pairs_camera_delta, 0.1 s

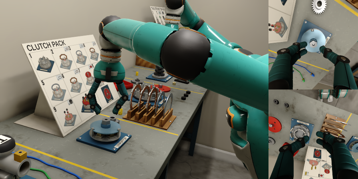R 131 -115 1076, -10 95 30, -6 30 -95, 19, tips 0 -20 145, 12 16 147, -12 16 147. L -82 57 801, -10 95 30, 100 10 3, 34, tips 0 26 146, 12 -25 147, -12 -25 147. Base. Camera 406, 10 -95 -30

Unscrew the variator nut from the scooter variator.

R: position x=+0 y=+0 z=+0 grip=-1 thumb thumb_x=+0 thumb_y=+2 thumb_z=+0 index index_x=+0 index_y=+1 index_z=+0 middle middle_x=+0 middle_y=+1 middle_z=+0 | L: position x=-1 y=+12 z=+3 rotation rx=-2.2 ry=+21.9 rz=+7.0 grip=-1 thumb thumb_x=+0 thumb_y=-1 thumb_z=+0 index index_x=+0 index_y=+0 index_z=+0 middle middle_x=+0 middle_y=+0 middle_z=+0
